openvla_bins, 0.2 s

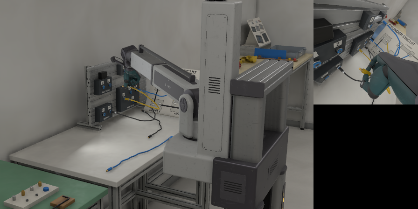R -159 -78 2464, -21 96 16, 30 -10 95, 0, tips 17 39 103, 19 58 103, 7 33 70, -8 28 65, -17 31 57. Base. Camera 809, 0 -96 -27

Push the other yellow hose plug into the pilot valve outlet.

128 128 128 128 128 128 0 128 128 128 128 128 128 128 128 128 128 129 128 128 128 128 128 128 128
